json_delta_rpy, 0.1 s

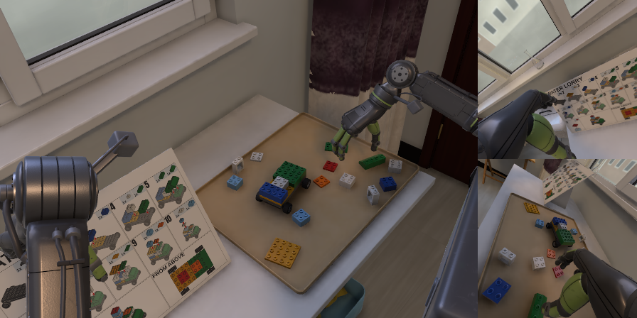R 363 -447 70, -3 4 -100, 71 71 0, 77, tips 15 1 124, 24 93 125, 6 93 125, -10 40 66, -21 39 60. L 532 248 366, 0 0 -100, -100 0 0, 96, tips 15 12 123, 21 -106 124, 4 -106 125, -13 -107 122, -28 -104 102. Base. Camera 116 385 835, 45 -59 -67, -84 -53 -9

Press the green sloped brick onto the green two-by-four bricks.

{"right": {"position": {"x": -10.2, "y": -11.2, "z": -3.4}, "rotation": {"roll": -0.2, "pitch": -0.4, "yaw": 2.7}}}
